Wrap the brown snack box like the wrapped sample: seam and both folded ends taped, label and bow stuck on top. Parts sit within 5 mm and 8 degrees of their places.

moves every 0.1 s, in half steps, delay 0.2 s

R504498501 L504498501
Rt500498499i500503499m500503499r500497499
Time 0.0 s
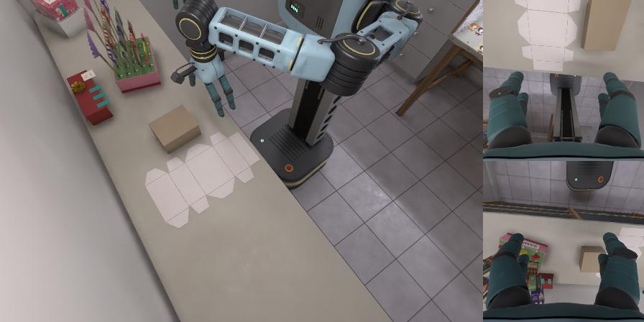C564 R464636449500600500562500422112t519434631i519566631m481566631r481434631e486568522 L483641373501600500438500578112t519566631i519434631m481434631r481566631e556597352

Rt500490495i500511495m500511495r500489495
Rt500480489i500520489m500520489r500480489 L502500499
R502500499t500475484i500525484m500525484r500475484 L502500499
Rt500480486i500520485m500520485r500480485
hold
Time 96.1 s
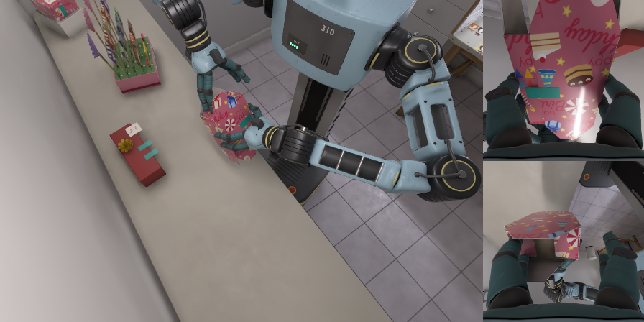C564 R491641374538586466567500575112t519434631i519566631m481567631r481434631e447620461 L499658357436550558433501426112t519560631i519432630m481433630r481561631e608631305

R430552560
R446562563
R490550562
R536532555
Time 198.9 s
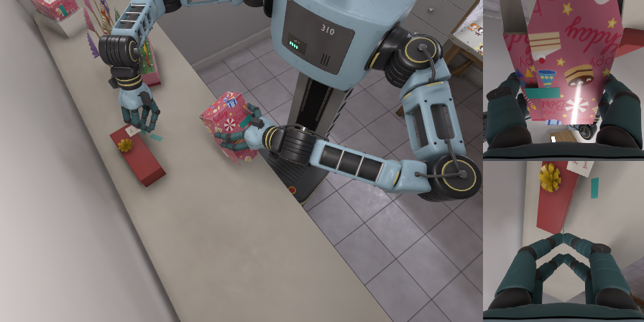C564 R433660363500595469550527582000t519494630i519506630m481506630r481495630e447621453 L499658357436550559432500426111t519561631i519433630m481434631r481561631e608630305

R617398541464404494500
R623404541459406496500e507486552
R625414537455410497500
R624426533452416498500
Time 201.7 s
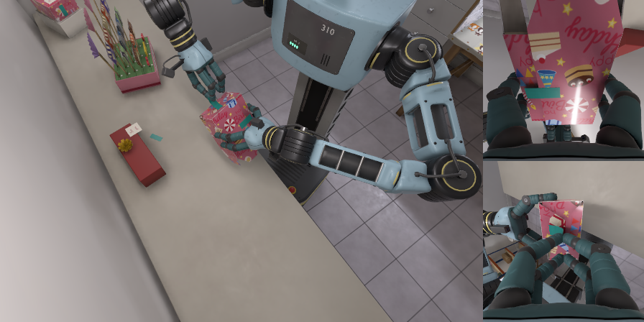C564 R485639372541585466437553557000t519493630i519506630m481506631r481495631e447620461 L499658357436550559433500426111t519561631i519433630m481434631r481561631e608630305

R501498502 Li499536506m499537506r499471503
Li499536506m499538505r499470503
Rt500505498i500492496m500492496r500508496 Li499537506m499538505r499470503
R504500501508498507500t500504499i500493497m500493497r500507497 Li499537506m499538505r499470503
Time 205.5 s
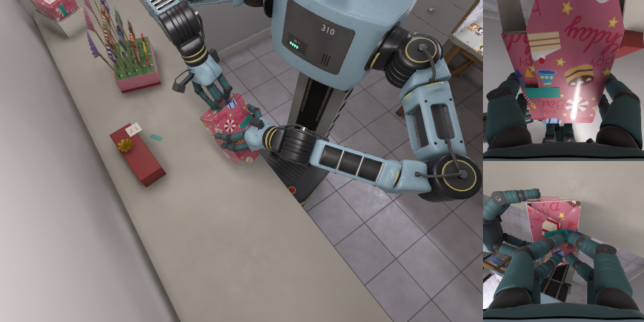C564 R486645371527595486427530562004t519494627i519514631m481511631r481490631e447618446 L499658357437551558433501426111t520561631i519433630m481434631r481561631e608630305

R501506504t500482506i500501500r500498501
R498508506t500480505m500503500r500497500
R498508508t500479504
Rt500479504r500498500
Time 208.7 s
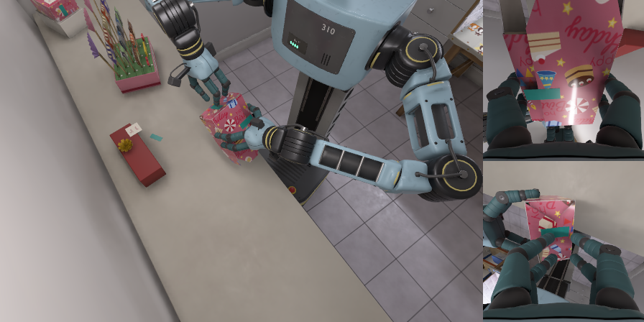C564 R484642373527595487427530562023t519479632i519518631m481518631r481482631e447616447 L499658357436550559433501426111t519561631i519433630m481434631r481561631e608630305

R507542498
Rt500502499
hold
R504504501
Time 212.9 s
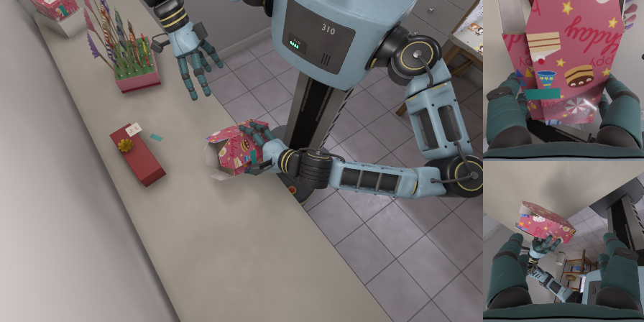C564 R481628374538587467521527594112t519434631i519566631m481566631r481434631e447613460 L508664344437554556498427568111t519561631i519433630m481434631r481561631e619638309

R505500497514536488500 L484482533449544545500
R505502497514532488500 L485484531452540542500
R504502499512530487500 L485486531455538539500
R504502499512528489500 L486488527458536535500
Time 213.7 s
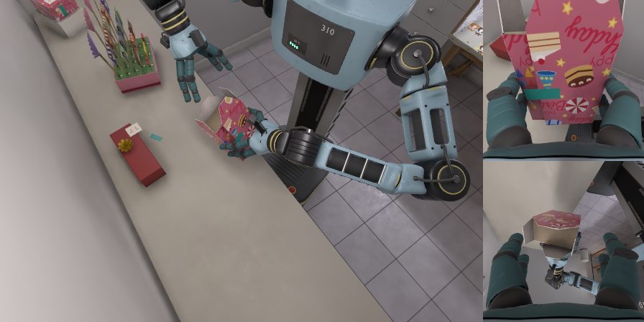C564 R482629373538586466558506581112t519434631i519566631m481566631r481434631e447611460 L502659354438555556559487579111t519561631i519433630m481434631r481561631e610640308

hold
hold
R504498501500502500500 L502498501499500502500
hold
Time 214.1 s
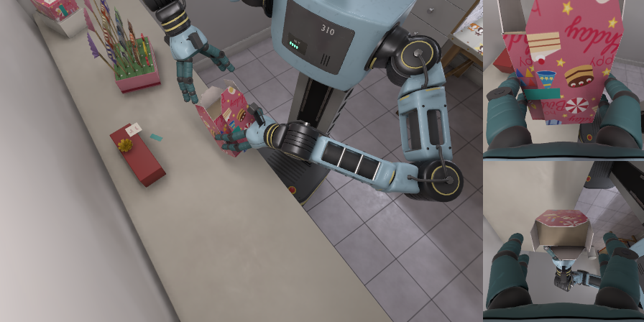C564 R482629372538586467567500575112t519434631i519566631m481566631r481434631e447611460 L500658357438555556567500575111t519561631i519433630m481434631r481561631e607640308

hold
hold
R516530488502498501500
R530556476503498503500
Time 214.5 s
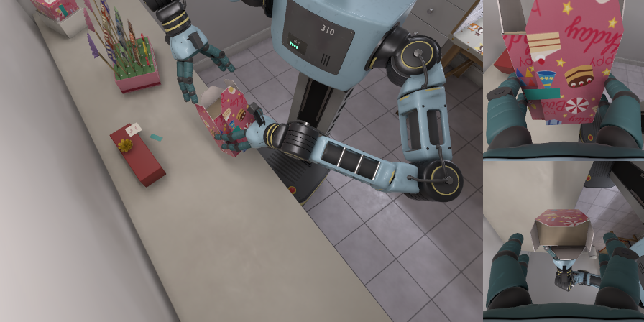C564 R482629372537586466567500574112t519434631i519566631m481566631r481434631e447611460 L500657357438555555567501574111t519561631i519433630m481434631r481561631e608640308

R532556476
R525536487
R522516504
R523506520 L503498503
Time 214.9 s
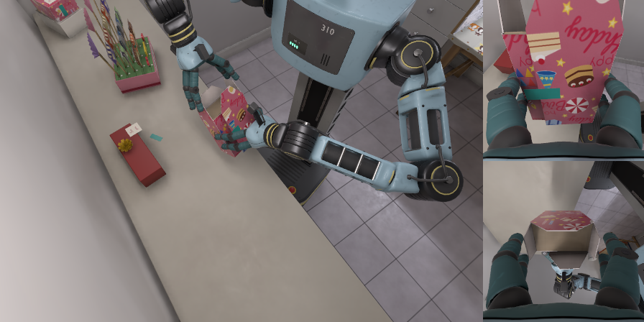C564 R485636369537587468567499575112t519434631i519566631m481566631r481434631e447613457 L500658357438555555567500575111t519561631i519433630m481434631r481561631e608640308

R528506525
R530508526
R528514519t500501500
R526518512r500501501
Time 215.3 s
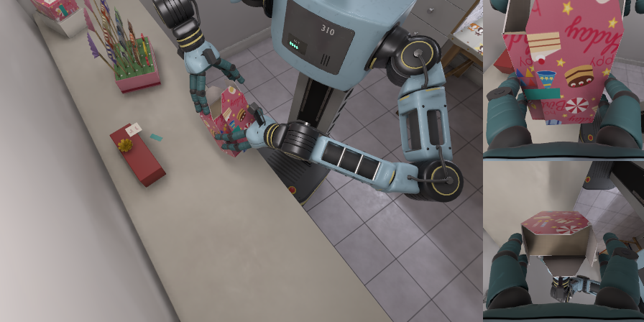C564 R489638371536587468567500575112t519433631i519566631m481566631r481434630e447613458 L500658357438555555567501574111t519561631i519433630m481434631r481561631e608640308

R517516505
R508510500
R484492489t500502501
R465478477t500502501r500503501
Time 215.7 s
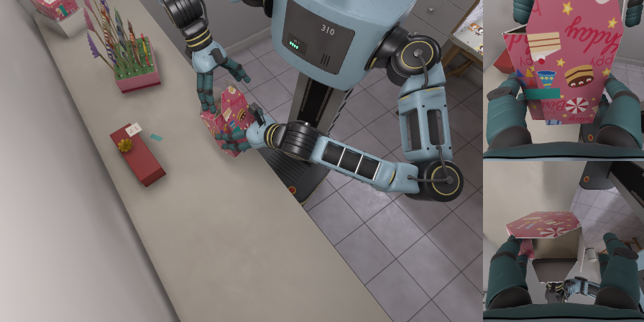C564 R492641373536587468567500574112t519433630i519566631m481566631r481432630e447614459 L500658357438555555567501574111t519561631i519433630m481435631r481561631e608640308

R454478465r500502501
R454486457r500501500
R464498460t500499500r500499500
R474506463
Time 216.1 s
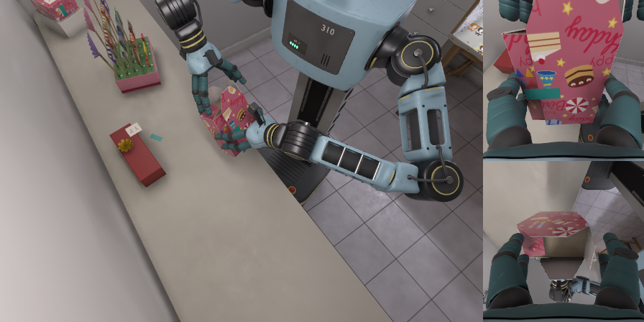C564 R488639370537587468567499575112t519435631i519566631m481566631r481435631e447614457 L500657357438555555567501575111t519561631i519433630m481434631r481561631e608640308

R486514471
R494518477
R502516486
R501504496
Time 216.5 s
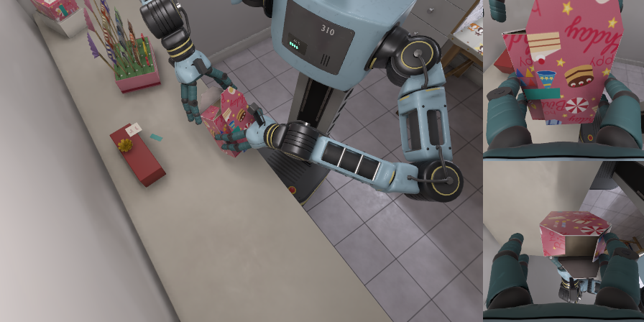C564 R483639363537587468566499575112t519434631i519567631m481566631r481434631e447614452 L500658356438555555567500575111t519561631i519433630m481435631r481561631e608640308

R490466514e501480511
R475438534e501474523
R456460556
R443510571
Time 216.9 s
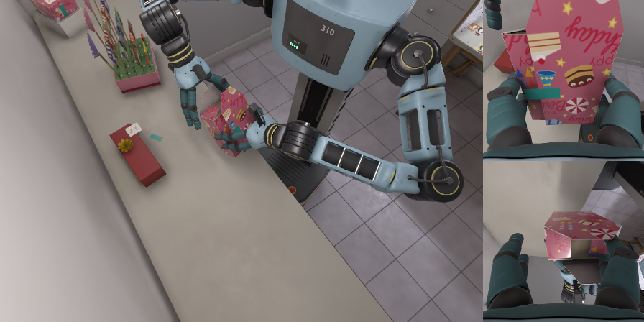C564 R482640362537587468566499575112t519434631i519567631m481566631r481433631e447614451 L500658356438555555567500575111t519561631i519433630m481434631r481561631e608641308

R435550570
R434558553
R441548508
R453534461
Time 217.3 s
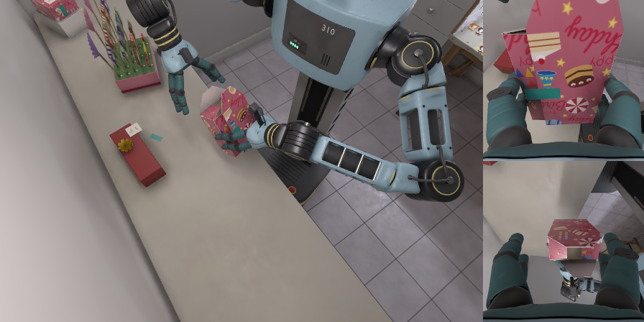C564 R474638372537587468567500574112t519434631i519567631m481566631r481433631e447614462 L500658357438555555567501575111t519561631i519433630m481434631r481561631e608640308

R484512441
R515494442
R537482453
R545484461
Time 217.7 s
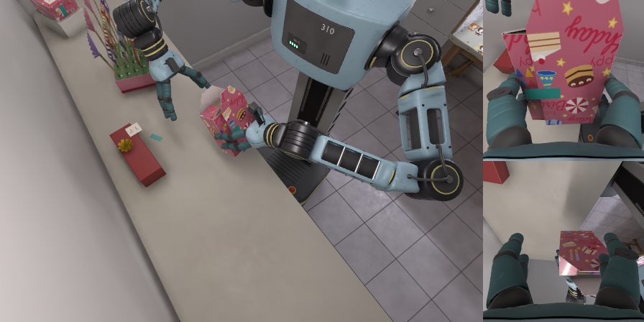C564 R465645370537587468566499575112t519434631i519567631m481566631r481433631e447617461 L500658357438555555567500575111t519561631i519433630m481434631r481561631e608640308

R543494467
R538506472
R527510479
R514500489
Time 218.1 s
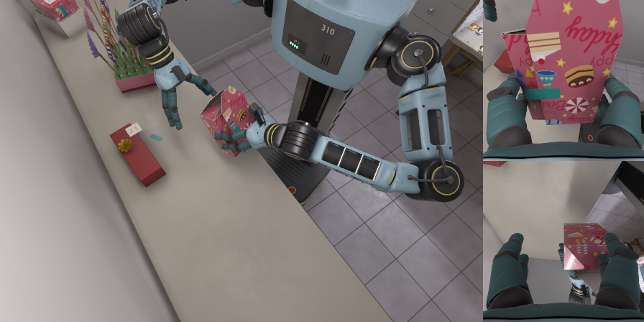C564 R471643362537588468566499575112t519434631i519567631m481566631r481433631e447616453 L500657357438555555567501575111t519561631i519433630m481434631r481561631e608640308

R493462510
R480420523
R504398507e503456484
R541404483
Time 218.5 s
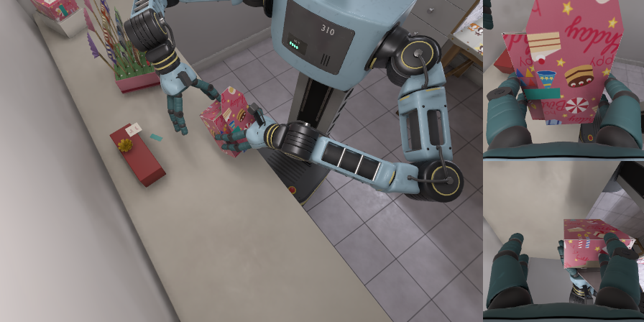C564 R473643360537588468566499575112t519434631i519567631m481566631r481433631e447616451 L500658356438555555567500575111t519561631i519433630m481434631r481561631e608640308

R563440464
R562480460
R544518471
R525538485
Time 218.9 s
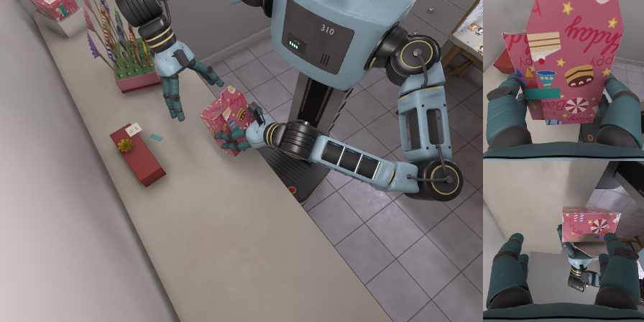C564 R476628359536587468567500575112t519434631i519567631m481566631r481433631e447609446 L500658357438555555567501575111t519561631i519433630m481434631r481561631e608641308

R500544508
R480540525
R470538531
R473538527
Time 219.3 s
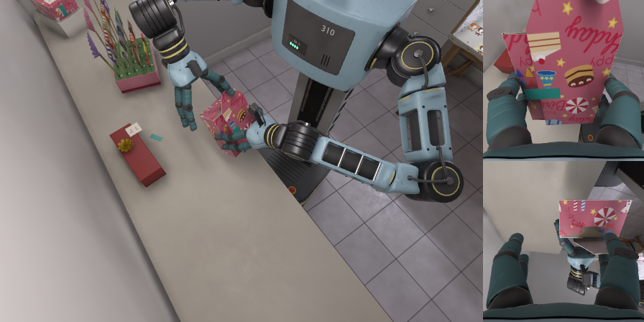C564 R482632355536588468567499575112t519434631i519567631m481566631r481433631e447610443 L500658356438555555567500575111t519561631i519433630m481434631r481561631e608641308

R482542518
R491542510
R498532506
R500512506t500506500i500493500m500494500r500506500
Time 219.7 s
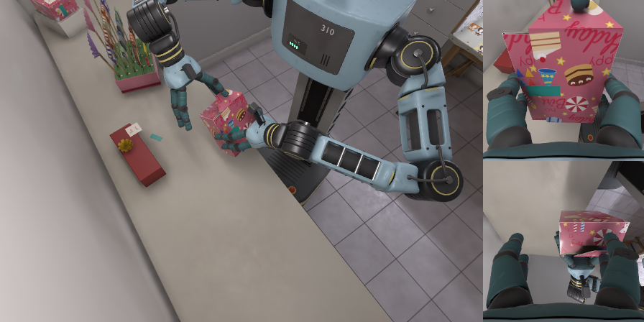C564 R477639359537587468567499575112t519434631i519567631m481566631r481433631e447614449 L500658357438555555567500575111t519561631i519433630m481434631r481561631e608640308

R490466518t500512500i500487500m500488500r500512500
R481428530i500487500m500488500
R481430528t500510499i500488500m500489500r500510499
R490456518i500495500m500495500r500509499
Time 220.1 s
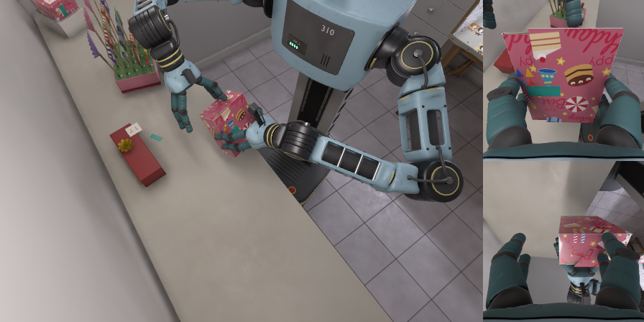C564 R476641360537587468567499575106t519439632i519561631m481562631r481438632e447615451 L500658356438555555567500575111t519561631i519433630m481434631r481561631e608641308

Ri500495500m500496500r500504500
R501494502t500504500m500495500r500504500
Rt500504501i500493501m500494501r500505501
Rt500502500i500498500m500497500r500502500
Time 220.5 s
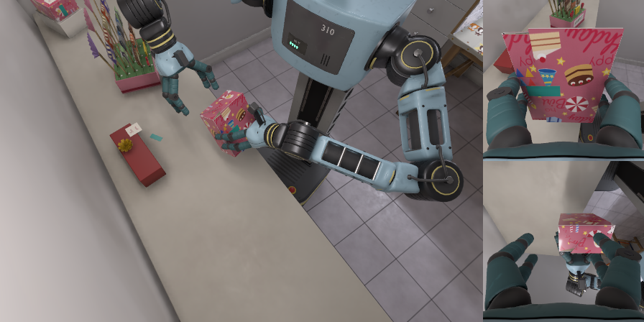C564 R474633364536587468567499574086t519449631i519551631m481552631r481450631e447612452 L500658357438555555567501575111t519561631i519433630m481434631r481561631e608641308

Rt500503500i500495500m500496500r500505500
Rt500499500i500501500m500500499r500500499
Rt500499500
Rt500499500r500498500
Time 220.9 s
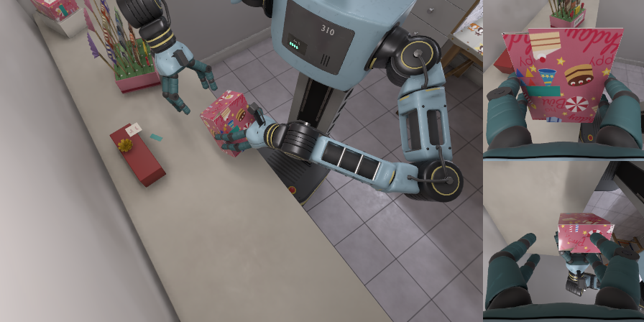C564 R474632364537587468567499575077t519453631i519546631m481547631r481454631e447612452 L500658357438555555567500575111t519561631i519433630m481434631r481561631e608641308

Rm500501500
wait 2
R485518516503496505500t500488500i500513500m500512500r500488500
R464540529507494511500t500484500i500519499m500518500r500482500
R443560544509490517500t500484500i500517499
R430570552511488520500
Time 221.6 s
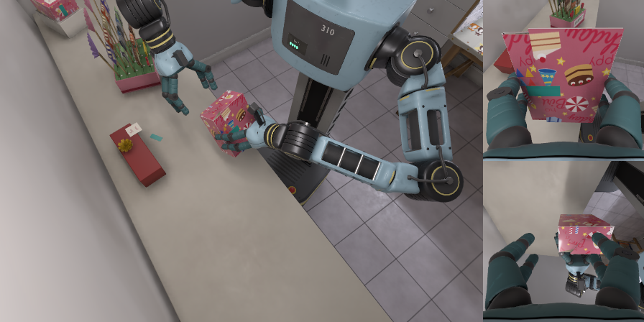C564 R472634365536588469566500575090t519447632i519553632m481553631r481447632e447612453 L500658357438555555567500575111t519561631i519433630m481434631r481561631e608641308

R419578561512486522500
R409584567515484525500i500501500
R401592573517482528500
R396598575519480529500
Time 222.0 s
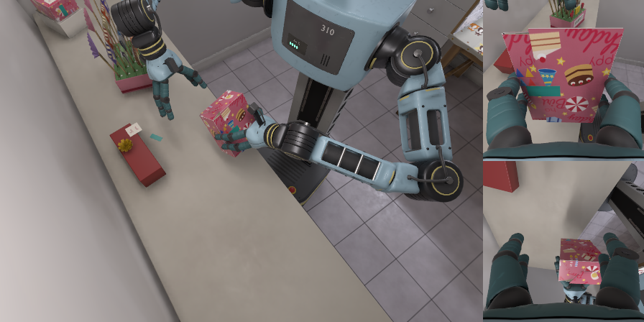C564 R460646373528593477560502580112t519434631i519566631m481566631r481434631e447615459 L500658357438555555567500575111t519561631i519433630m481434631r481561631e608641308

R398600576519480527500e506510535
R404602571519482527500
R417602563520484525500
R432600553518484522500
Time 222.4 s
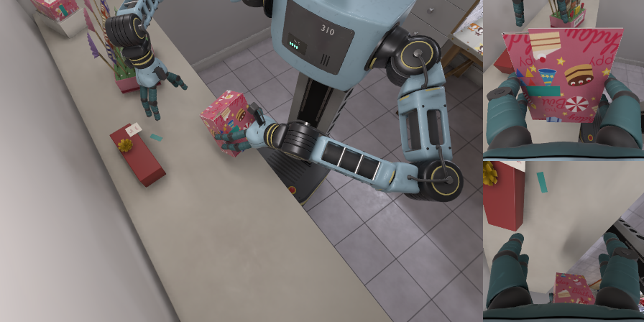C564 R443662385516598488551502586112t519434631i519566631m481566631r481434631e448618466 L500658357438555555567500575111t519561631i519433630m481434631r481561631e608641308

R451596538517486520500
R467590526514488517500
R483562514509492513500 Lt500475503i499538506m499537505r499470503
R494534507
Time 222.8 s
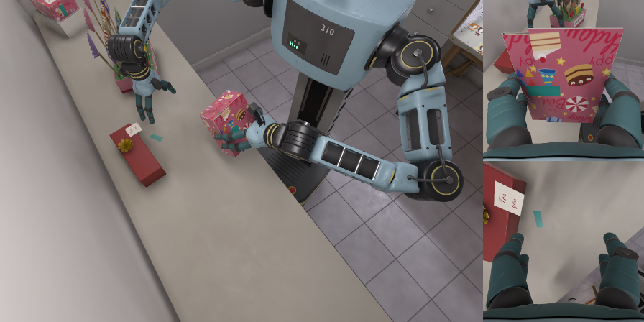C564 R432678394506600500543498590112t519434631i519566631m481566631r481434631e449620468 L500658357438555555567500575111t519561631i519433630m481434631r481561631e608640308

hold
hold
R502498501
hold
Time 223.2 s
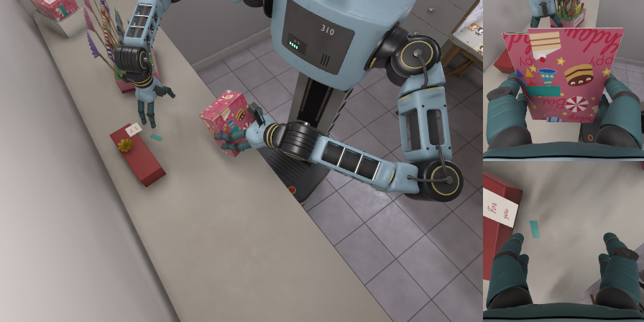C564 R430685395501600502541497591112t519434631i519566631m481566631r481434631e449622468 L500658357438555555567500575111t519561631i519433630m481435631r481561631e608640308

hold
hold
R502498499
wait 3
R501524496
R501552490
R498574485
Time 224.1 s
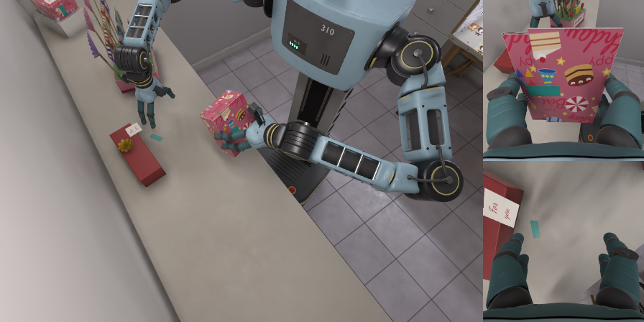C564 R430685395501600502541497591112t519434631i519566631m481566631r481434631e449622467 L500658357438555555567500575111t519561631i519433630m481435631r481561631e608640308

R495580482
R494572484
R497562489498502501500
R500544494
